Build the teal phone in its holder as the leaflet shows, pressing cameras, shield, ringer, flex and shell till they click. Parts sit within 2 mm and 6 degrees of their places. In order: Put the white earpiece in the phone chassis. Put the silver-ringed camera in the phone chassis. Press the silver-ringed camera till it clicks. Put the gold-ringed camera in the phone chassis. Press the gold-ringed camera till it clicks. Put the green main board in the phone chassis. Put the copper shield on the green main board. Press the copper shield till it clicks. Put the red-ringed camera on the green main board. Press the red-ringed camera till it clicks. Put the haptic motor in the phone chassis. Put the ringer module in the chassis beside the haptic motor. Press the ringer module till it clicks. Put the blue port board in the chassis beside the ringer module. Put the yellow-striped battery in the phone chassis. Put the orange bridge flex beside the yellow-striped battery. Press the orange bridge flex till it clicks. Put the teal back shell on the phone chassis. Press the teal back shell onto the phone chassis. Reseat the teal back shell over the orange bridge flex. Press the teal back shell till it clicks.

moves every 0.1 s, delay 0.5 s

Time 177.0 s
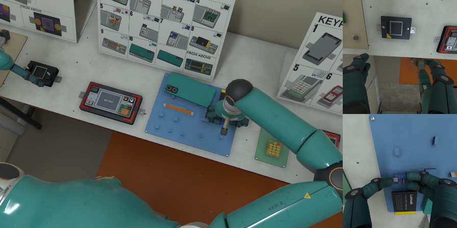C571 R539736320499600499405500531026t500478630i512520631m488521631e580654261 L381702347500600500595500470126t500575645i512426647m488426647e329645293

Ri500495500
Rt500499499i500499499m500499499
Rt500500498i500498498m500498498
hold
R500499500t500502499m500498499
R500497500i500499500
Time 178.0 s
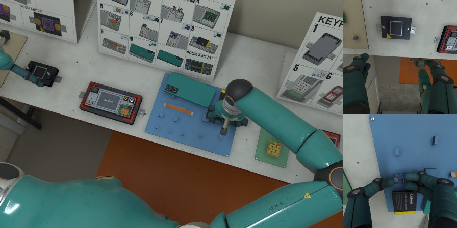C571 R539735320500600499405500531019t500481629i512517630m488517630e580654261 L381702347500600500595500470126t500575645i512426647m488426647e329645293

hold
hold
hold
hold
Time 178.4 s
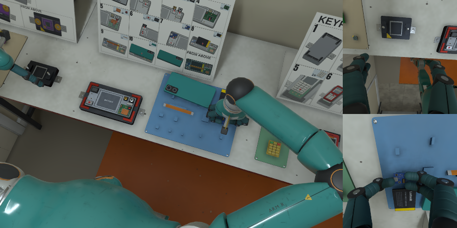C571 R539732320499600499405500531018t500482629i512517630m488517631e580653261 L381702347500600500595500470126t500575645i512426647m488426647e329645293

R489499502500506500500
R478497505500512500500
R467496507500520500500
R460496508500527501500e484494525
R457495508501532501500e480492527
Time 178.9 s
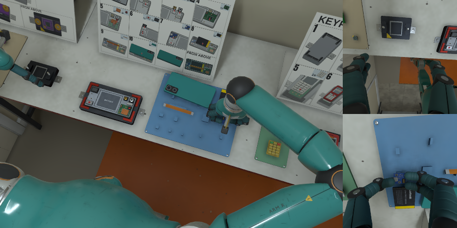C571 R539732320500600499405500531018t500482629i512517630m488517631e580653260 L381702347500600500595500470126t500575645i512426647m488426647e329645293

R457495508500535501500e478491527
R457495508500536501500e477491526
R457496508500537501500e473492527
R457496508500537501500e472492525
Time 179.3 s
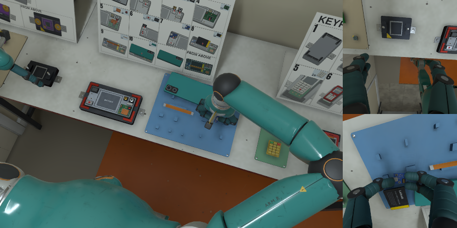C571 R526730323499600499417500556018t500482629i512517630m488517631e575651269 L381702347500600500595500470126t500575645i512426647m488426647e329645293

R458496509500536502500e471492523
R458496508500536502500
R457496508500537501500
R457497508499537502500
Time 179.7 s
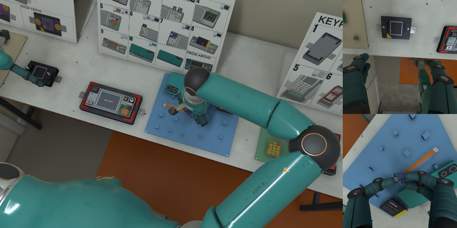C571 R508728326498600499457500590018t500482629i512517630m488517631e565648281 L381702347500600500595500470126t500575645i512426647m488426647e329645293

R457497509499536502500e464492517
R457497508499536502500e462491515
R457497508499536501500e461492513
R458498508499536501500e460495512
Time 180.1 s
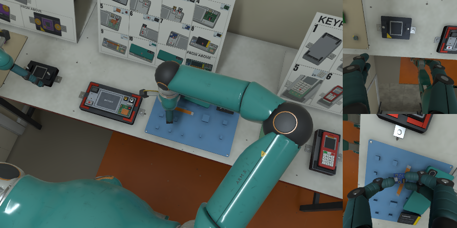C571 R489727330497600500511500599018t500482629i512517630m488517631e551644292 L381702347500600500595500470126t500575645i512426647m488426647e329645293

R457499508499537502500e460495509
R457499508499537502500
R457499508499536502500
R457500509499536502500
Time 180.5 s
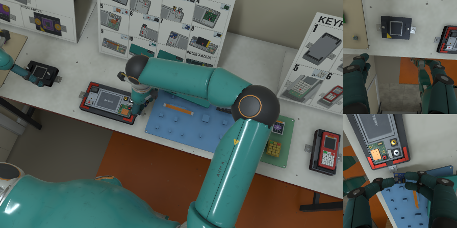C571 R470725334496600500561502580018t500482629i512517630m488517631e534641299 L381702347500600500595500470126t500575645i512426647m488426647e329645293

R458502508499536502500
R462504507499533501500
R467506507499530501500e464505499
R476508505499523502500e474505499
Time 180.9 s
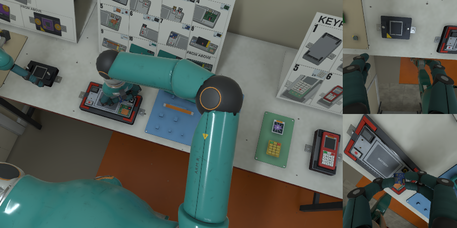C571 R452725338495600501593505536018t500482629i512517630m488517631e516640303 L381702347500600500595500470126t500575645i512426647m488426647e329645293

R486507503499516502500
R494506501500509501500
R498504500500504500500
hold
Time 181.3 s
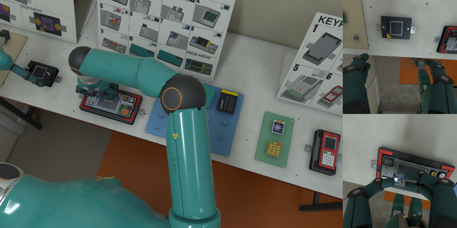C571 R435727341494600502599506487018t500482629i512517630m488517631e499643304 L381702347500600500595500470126t500575645i512426647m488426647e329645293

hold
hold
hold
hold
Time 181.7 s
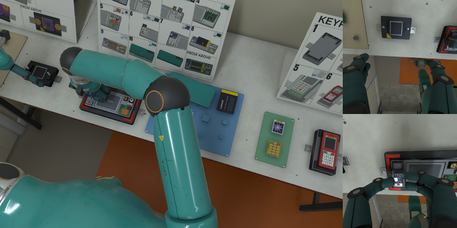C571 R431729342493600502595507471018t500482629i512517630m488517631e495644304 L381702347500600500595500470126t500575645i512426647m488426647e329645293

R499502500
R498504500
R498505500
R499504501
R499504500
R499505500500500499500
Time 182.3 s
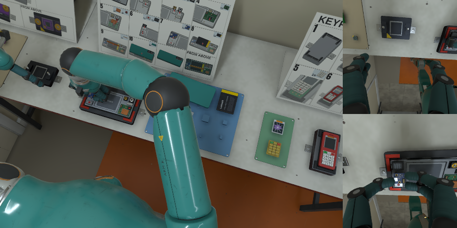C571 R431730342493600502595507471018t500482629i512517630m488517631e495644304 L381702347500600500595500470126t500575645i512426647m488426647e329645293

hold
R500502500
hold
hold
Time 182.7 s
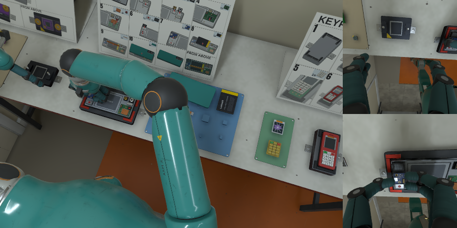C571 R430732342493600502595507471018t500482629i512517630m488517631e494646304 L381702347500600500595500470126t500575645i512426647m488426647e329645293

hold
hold
hold
Rt500501500m500499500
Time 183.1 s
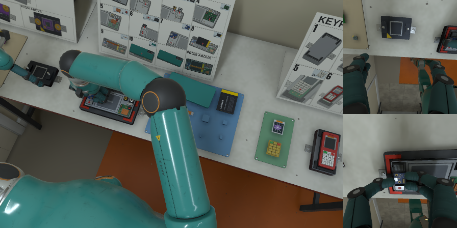C571 R430733342494600502596506471018t500482629i512517630m488517631e493646304 L381702347500600500595500470126t500575645i512426647m488426647e329645293

Rt500500499i500499500m500499500
Rt500498500i500502500m500502500
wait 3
R500499500m500501500
R500497500
R500495500
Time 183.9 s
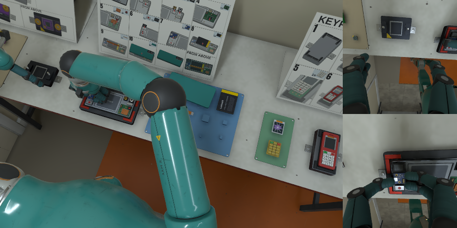C571 R430733342494600502596506471020t500481629i512518630m488517631e493646304 L381702347500600500595500470126t500575645i512426647m488426647e329645293

R500494500
R500495500
hold
hold
hold
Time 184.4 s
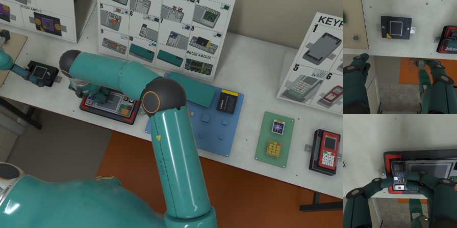C571 R430732342494600502596506471023t500480629i512519631m488519631e493646304 L381702347500600500595500470126t500575645i512426647m488426647e329645293

hold
hold
R500498500t500492501i500509500m500508500
R501495500t500485504i500517505m500516505
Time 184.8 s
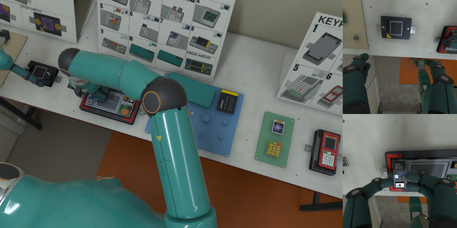C571 R430730342494600502596506471023t500480629i512519631m488519631e494645304 L381702347500600500595500470126t500575645i512426647m488426647e329645293

R507490499500495500500t500486504
R516487498501488499500t500491503
R529487499501480499500t500496502e528487498
R540489498501473499500
R545492497501468499500
R545494497501465498500
R545496497501464498500e542498495
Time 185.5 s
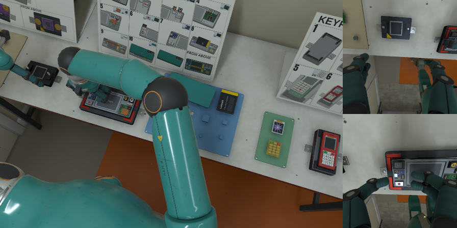C571 R432727342494600502597506476050t500466633i512534635m488533635e497643304 L381702347500600500595500470126t500575645i512426647m488426647e329645293

R545497498501464498500
R545499497501464498500
R546499497501464498500
R545499497501464499500
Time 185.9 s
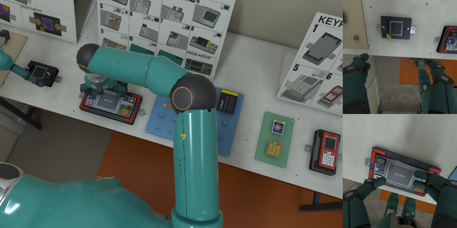C571 R449723340495600502598505518055t500464634i512536635m488535636e516640303 L381702347500600500595500470126t500575645i512426647m488426647e329645293

R545500497500464499500e537506487
R545501497500464498500e534505485
R545501497501464498500e533507484
R545502497501464499500e533510483
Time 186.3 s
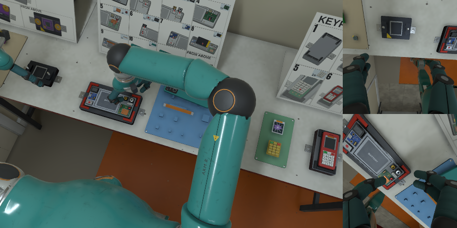C571 R469722339496600501575502567055t500464634i512536635m488535636e534641299 L381702347500600500595500470126t500575645i512426647m488426647e329645293

R545501498500464499500e531510482
R545503497500464498500e529508480
R545504497500464498500e526508480
R545504497500464499500e525508479
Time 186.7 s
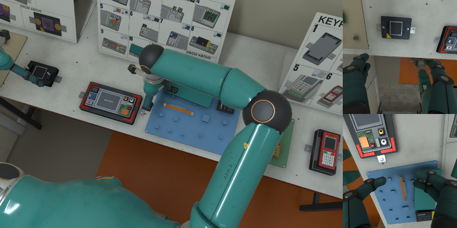C571 R489722337497600500530500595055t500464634i512536635m488535636e550644292 L381702347500600500595500470126t500575645i512426647m488426647e329645293

R545505497500463499500
R545506497500463499500
R544509497500464499500
R539509498500467499500
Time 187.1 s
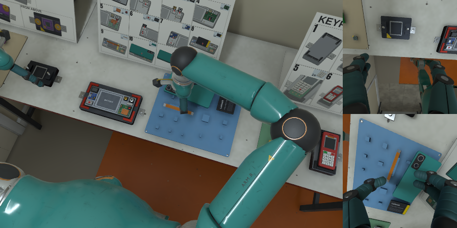C571 R508723336498600500476499597055t500464634i512536635m488535636e563648283 L381702347500600500595500470126t500575645i512426647m488426647e329645293

R533510498500470499500
R523510499500476499500e507504491
R514509499500483499500
R506506500500491499500
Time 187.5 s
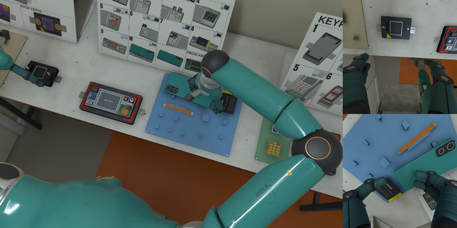C571 R528725335498600499429499571055t500464634i512536635m488535636e573652274 L381702347500600500595500470126t500575645i512426647m488426647e329645293

R502504500500496500500
hold
R500501500
hold
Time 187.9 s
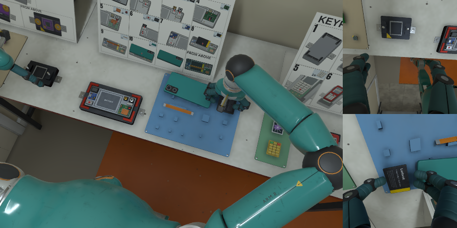C571 R540729334499600499407500537055t500464634i512536635m488535636e576655269 L381702347500600500595500470126t500575645i512426647m488426647e329645293

hold
hold
R500503500
R501506500
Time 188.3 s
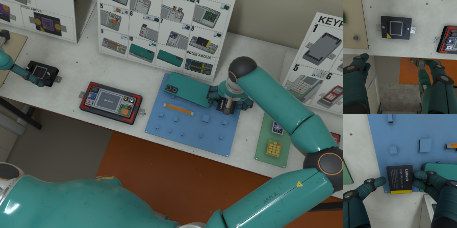C571 R541731334499600499405500532055t500464634i512536635m488535636e576656269 L381702347500600500595500470126t500575645i512426647m488426647e329645293

R501508500500499499500
R500507500
R500505500
R500503500
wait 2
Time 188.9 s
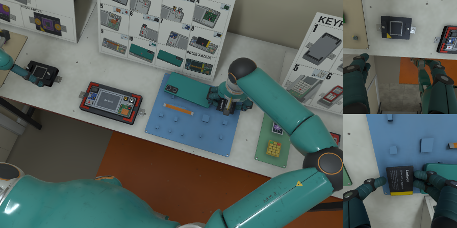C571 R542733334500600499405500531055t500464634i512536635m488535636e577656270 L381702347500600500595500470126t500575645i512426647m488426647e329645293

hold
hold
hold
Rt500505495i500495495
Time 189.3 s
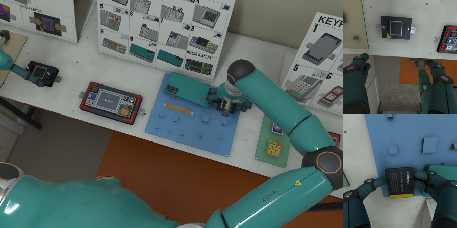C571 R541734334500600499405500531055t500464634i512536635m488536636e576657270 L381702347500600500595500470126t500575645i512426647m488426647e329645293

hold
Rt500502499i500500501
Ri500500502m500497499
Rt500502502i500499502m500495499
Ri500498501
Rt500503499i500498500m500496499
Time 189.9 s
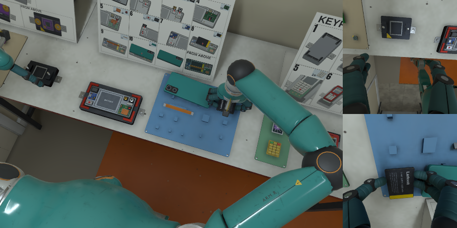C571 R542734334500600499405500531052t500466631i512533632m488536636e577657270 L381702347500600500595500470126t500575645i512426647m488426647e329645293

Rm500497499
hold
Rt500503499i500498499
R500500500
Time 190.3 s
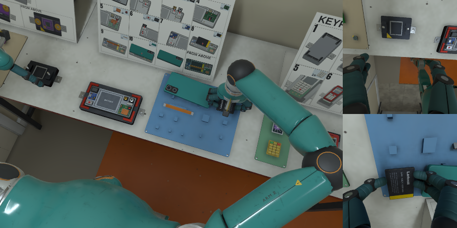C571 R541734334500600499405500531052t500466633i512534634m488534635e577657270 L381702347500600500595500470126t500575645i512426647m488426647e329645293

R500498500
R500494500t500504499i500497499
R500491500
R500491500t500503499m500497499
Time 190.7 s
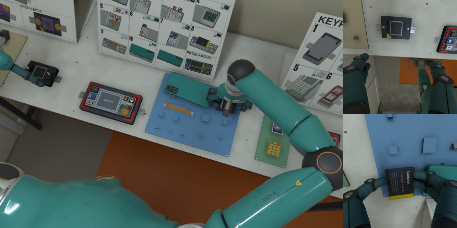C571 R542734334500600499405500531050t500466632i512533634m488533634e577657270 L381702347500600500595500470126t500575645i512426647m488426647e329645293

R500494500i500496499
hold
hold
R500500500t500501499i500499499
Rt500499499i500500498m500500497
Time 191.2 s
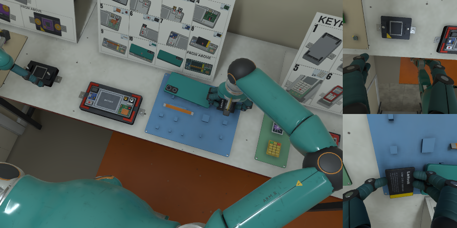C571 R542732333500600499405500531049t500467632i512534634m488532634e577656269 L381702347500600500595500470126t500575645i512426647m488426647e329645293

Rt500501499i500498498m500499497
Rt500501499m500498497
Rm500498499
Rt500495503i500507505m500506505
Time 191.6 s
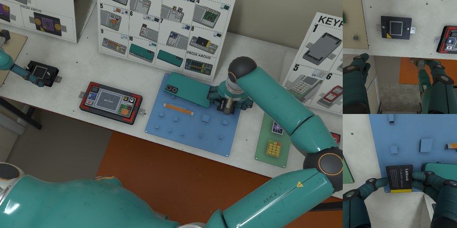C571 R542731334500600499405500531045t500469631i512530633m488531634e577656269 L381702347500600500595500470126t500575645i512426647m488426647e329645293

R500501500499500500500t500494504
hold
R500501500i500502501
hold
hold
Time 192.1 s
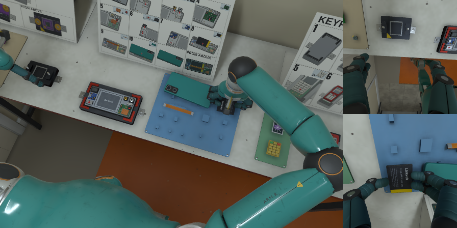C571 R542731334500600499405500531044t500469630i512530632m488530632e577656269 L381702347500600500595500470126t500575645i512426647m488426647e329645293

hold
Rt500499501
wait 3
R501503503500500501500
R503507505
R503508505
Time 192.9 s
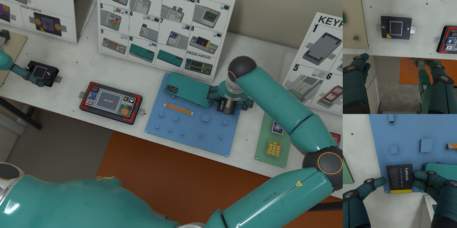C571 R542731334500600498405501531055t500463635i512536636m488535636e576656270 L381702347500600500595500470126t500575645i512426647m488426647e329645293

R501507503500499500500
R500505501
R500503500
R500502500501500500500
hold
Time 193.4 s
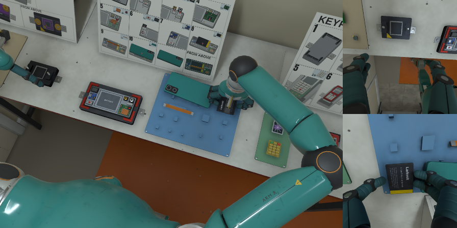C571 R542733335499600498405500531055t500463635i512536636m488535636e576657271 L381702347500600500595500470126t500575645i512426647m488426647e329645293

hold
hold
hold
Ri500495495m500495495
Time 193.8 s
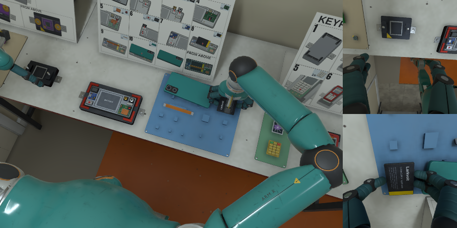C571 R542735335499600499405500530056t500463635i512536636m488536636e576658271 L381702347500600500595500470126t500575645i512426647m488426647e329645293

hold
Rt500501499m500501500
Rt500504498i500501502m500501502
Rt500507498i500501503m500499502
Rt500505499i500500502m500497500
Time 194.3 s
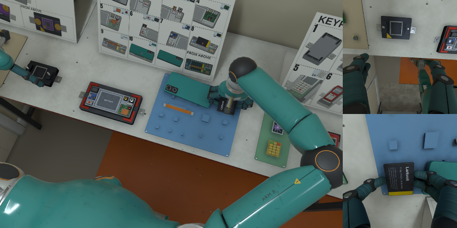C571 R542735335499600499405499530055t500463635i512535635m488535635e576658271 L381702347500600500595500470126t500575645i512426647m488426647e329645293

Rt500504499i500497499m500496498
Ri500496498
hold
Rt500504498i500498499
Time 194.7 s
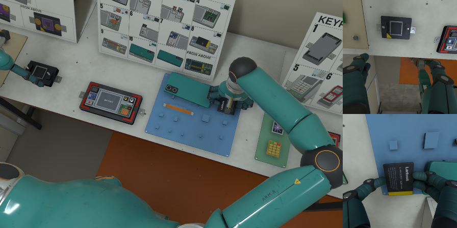C571 R542735335499600499405500530052t500464633i512533633m488534634e576658271 L381702347500600500595500470126t500575645i512426647m488426647e329645293

R501500500
R501497500
R500494500
R500491500
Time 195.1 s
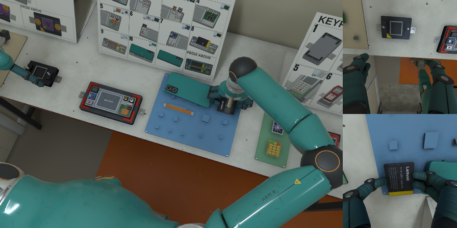C571 R542734335499600499405499530050t500465633i512532633m488533633e576658271 L381702347500600500595500470126t500575645i512426647m488426647e329645293

R500492500
R500494500
hold
Ri500497499m500497499
